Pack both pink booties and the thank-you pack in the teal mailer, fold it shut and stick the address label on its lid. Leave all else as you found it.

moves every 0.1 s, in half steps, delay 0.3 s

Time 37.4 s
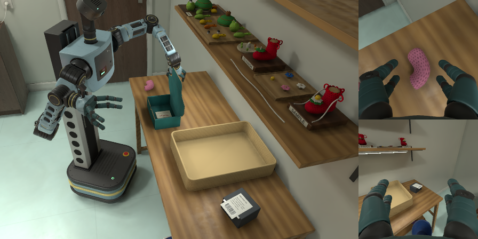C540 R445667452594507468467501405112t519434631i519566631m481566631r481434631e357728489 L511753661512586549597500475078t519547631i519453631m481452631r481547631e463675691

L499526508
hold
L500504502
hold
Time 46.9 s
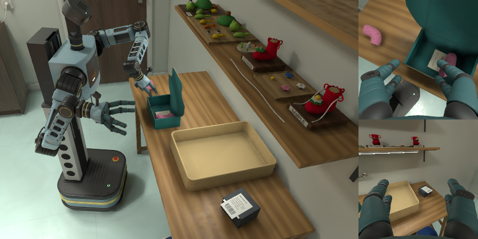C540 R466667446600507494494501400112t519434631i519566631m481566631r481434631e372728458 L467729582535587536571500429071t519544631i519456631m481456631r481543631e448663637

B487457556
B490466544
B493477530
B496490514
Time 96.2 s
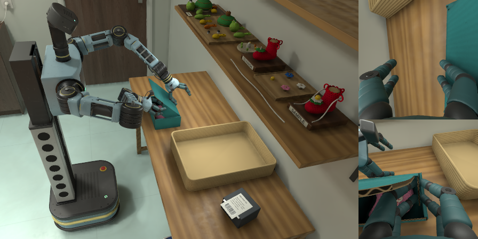C540 R491735548584550522521507402006t519489632i519511631m481512632r481490632e461681466 L519739585563577491423561482083t519549631i519450631m481449631r481550632e423668627

Rm500499500r500499500 Lr500502499
Rm500497501 Lt500503499
hold
Rm500498500
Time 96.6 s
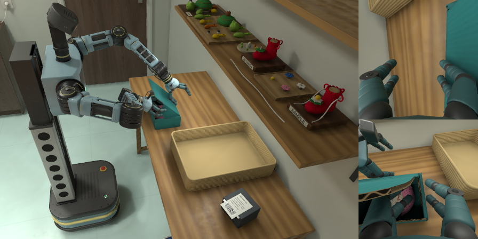C540 R491735548584550522521507402025t519479631i519520631m481522631r481479631e461681466 L518739584563577491423561482083t519550631i519450631m481449631r481550631e423668627

Lr500502500
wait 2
R484496498
R469492493 Lt500503500
R453484489
R450480482499502504500
R460478471499502508500
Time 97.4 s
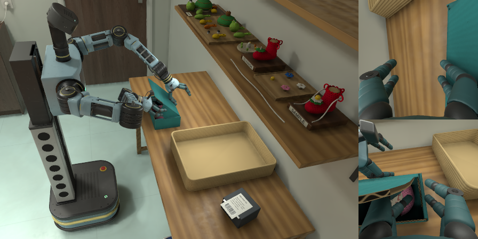C540 R490735548584550522521507402025t519479631i519520631m481521631r481479631e461681466 L519739584563577491423561482084t519550631i519450631m481449631r481551631e423668627

R476482458496502514500
R497488439493500521500
R514490425491500529500 Lt500502500
R525490419490500537500e449466401
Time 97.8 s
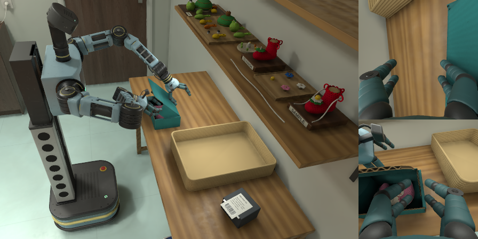C540 R483732545583552521520508402025t519479631i519520631m481521631r481479631e460680463 L518739585563577491423561482085t519551631i519450631m481449631r481551631e423668627

R528486423490502539500
R519476444497508534500
R507468467504518527500
R497460483511528522500 Lt500502499r500501500
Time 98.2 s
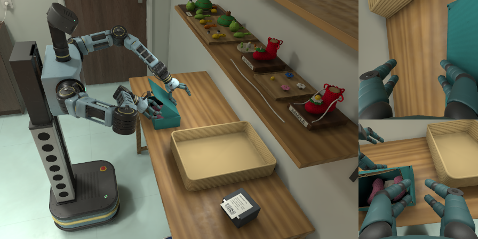C540 R485731533574565518519506402025t519479631i519520631m481521631r481479631e453675449 L518739584563577491423561482085t519551631i519450631m481449631r481551631e423668627

R491454491513536518500t500505500i500495500m500495500r500504500
R489448494515540519500 Lr500501500
R488446496517544519500t500505500i500495500r500504500 Lr500501500
R490444500517544521500t500505500i500495500m500495500r500504500 Lr500499500
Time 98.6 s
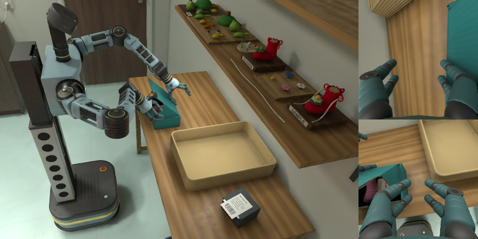C540 R486727527564576513509510401025t519479631i519520631m481521631r481479631e451672445 L518739584563577491423561482084t519551631i519450631m481449631r481551631e423668627

R491444503517544521500t500505500i500495500m500496500r500504500
R493444507517544521500t500505500i500495500m500495500r500504500
R493444507517544521500t500505500i500495500m500495500r500504500
R493444507517544521500t500505500i500495500r500504500e508472524
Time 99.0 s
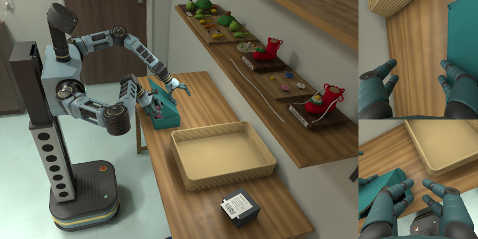C540 R485719526558581507485519403013t519486631i519514631m481515631r481484631e452669447 L518739584563577491423561482085t519551631i519450631m481449631r481551631e423668627

R493444509517544521500t500505500i500495500m500495500r500504500
R492446515517544519500t500505500i500495500m500495500r500504500
R490452523517544519500i500496500r500504500 Lt500501500
R488460537517544519500m500496500r500504500
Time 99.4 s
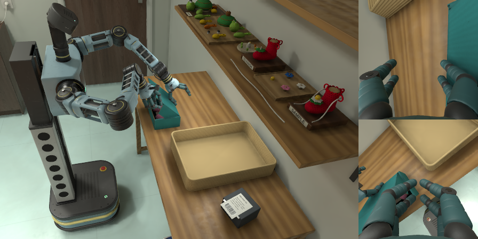C540 R484711527550587502460524411001t519492631i519509631m481510631r481489631e453665451 L518739584563577491423561482085t519551631i519450631m481449631r481551631e423668627

R488468553517542521500t500503498i500496498m500498499r500502499
R485476569517544521500t500505498i500493497m500495498r500505498
R483484584517542521500t500505498i500492497
R481488592517544519500i500493497m500495498
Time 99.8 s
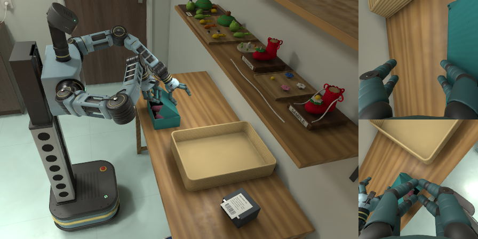C540 R483704531540592499438527426000t519494632i519507632m481506631r481492631e455662457 L518739584563577491423561482084t519551631i519450631m481449631r481551631e423668627

R481490596519544519500
R481492596519544519500 Lt500501500
R481492594519542519500e509492582
R482494586518538517500t500504498i500494497
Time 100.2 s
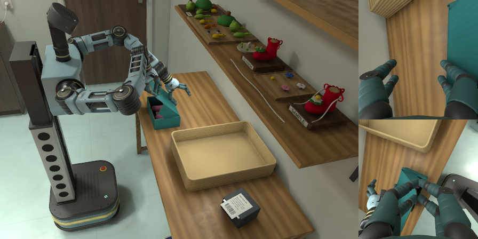C540 R480701543529596499420524445000t519495632i519507632m481505631r481492631e459660470 L518739584563577491423561482084t519551631i519450631m481449631r481551631e423668627

R485494572514532514500
R488496549511522510500
Rt500503498
Rm500496498
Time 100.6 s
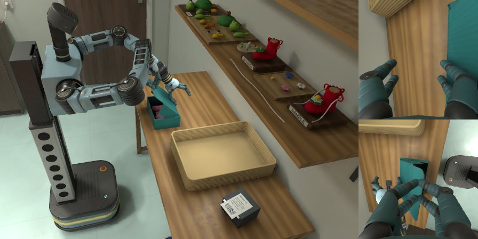C540 R478700558520598503408520466000t519495631i519507632m481505631r481492631e460659482 L518739585563577491423561482084t519551631i519450631m481449631r481551631e423668627

Ri500495497
Rr500504498
hold
R498502500t500503499i500495498
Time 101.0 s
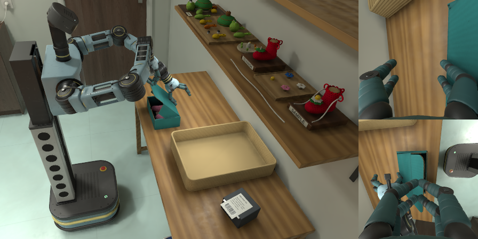C540 R477700562517598505405517474000t519494631i519507631m481505631r481492631e460659485 L518739585563577491423561482084t519550631i519450631m481449631r481551631e423668627

R496516499500500498500
R494534499501500496500
R490548498501500494500i500495498r500503499
R488554498501500494500
R486552498501500494500t500502498
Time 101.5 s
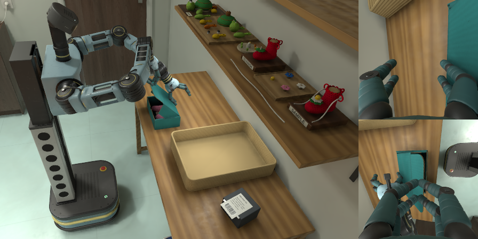C540 R476702563517598505405518474000t519494631i519507631m481505631r481492630e460660484 L518739585563577491423561482084t519550631i519450631m481449631r481551631e423668627

R485546496501500494500 L498502500500500500500
R479538495504500490500t500502499i500496498 L506512503499500508500
R477536492504500486500 L513524506495500517500
R477536492504500486500i500496498m500497499 L521534509494500525500
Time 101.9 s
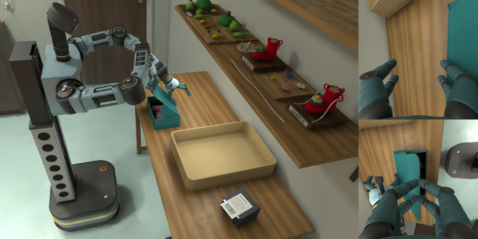C540 R475710562521598506406521474000t519494630i519507631m481505630r481492631e461662483 L518739585563577491423561482084t519550631i519450631m481449631r481551631e423668627

R479534493504500485500 L521540509492500527500t499503500r500501500
R481532493506500477500 L514534504493500521500
R481532495507500467500 L504526501496500514500
R485534496510500461500 L498518500
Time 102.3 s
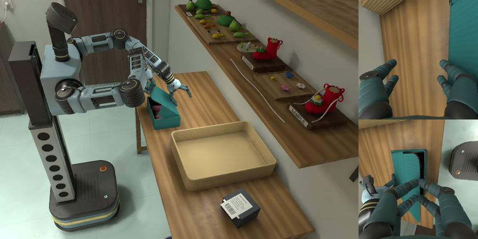C540 R471714561527596508408529474000t519494631i519507631m481506630r481492631e461664481 L521743586554583489417552481083t519549631i519450631m481449631r481549631e425674623

R490536498511500457500m500496499 L494514499t500505499r500505499
R498538500513500455500 Lt500506499
R504538501513502455500 L494512499501500496500t501508499r500508499
R512542504513502455500 L494508499504500490500t501509499r500510499
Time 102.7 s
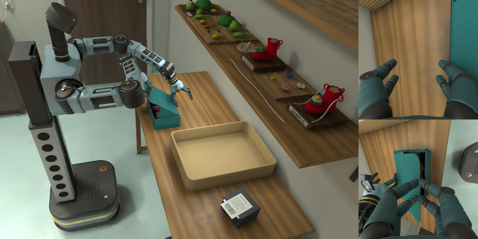C540 R468718560544589513415546476000t519494631i519507631m481506630r481492631e461664479 L521745586549586488414546479081t518547632i519450631m481449631r481546632e427677621

R515544504511502455500e503510531 L492502497505500483500t501511498r500512498
R514546504511500457500 L490498496508500477500t500511498r500512498
R510544504510500461500 L486494496509500471500t500511498r500512498
R508546503510500465500 L483492495511502469500r500511498
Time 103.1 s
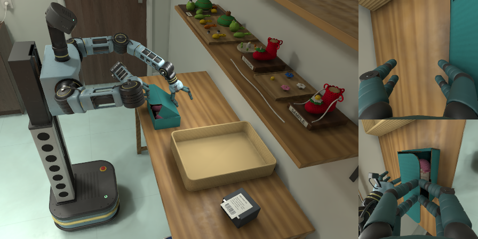C540 R469724560563575518428566480000t519494631i519507631m481505630r481492631e462665482 L521745586551585488415549480081t519547632i519450631m481449631r481546632e426676622

R510548504509500471500 L481492495511502467500t500510498r500511498e486478524
R514548504508500477500 L481490495511500467500t500510498
R519548507505500483500t500506497i500490496m500492496r500508496 L479490495512500465500r500508498
R521546507t500507497i500489495m500490495r500510495 L479492495513496466500t500504499i500501500m500502500r500502499
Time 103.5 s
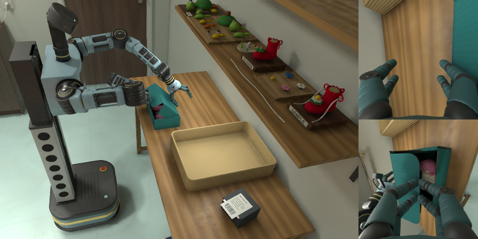C540 R470731561576561522442579483000t519494631i519507630m481505630r481492631e462668487 L520742586563577492423561482084t519551631i519450631m481449631r481552631e424670625

R521544505501502496500t500508496i500487494m500488494r500510495 L481492495518490464500t500495501i500508501m500508501r500490502
R515542504500502502500t500509497i500486494m500486494r500510496 L480494497520486463500t500489501i500515501m500515501r500482502
R508540501499502508500e502516502 L480494497521482459500t500487500i500518500m500518500r500479501
R502534500498500510500t500509496i500485493m500486493r500511495e499512504 L482496497521482457500t500503499i500494499m500494499r500502499
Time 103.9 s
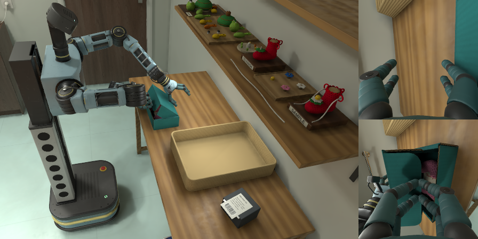C540 R473738562580555523447584485000t519495630i519507630m481506631r481495629e463673490 L518740586574567498433573485085t519552631i519451631m481451631r481554630e422669629

R496526499496500512500t500510495i500483492m500484492r500512494 L482496497519482456500t500510498
R492516497t500511495i500482491m500483491r500513494 L483500495516484460500t500513498
R492506497t500512494i500480490m500482490r500514493 L485504496513486468500t500511498e514524476
Rt500513493i500479489m500480489r500515492 L489508494510490477500t500509498r500504500
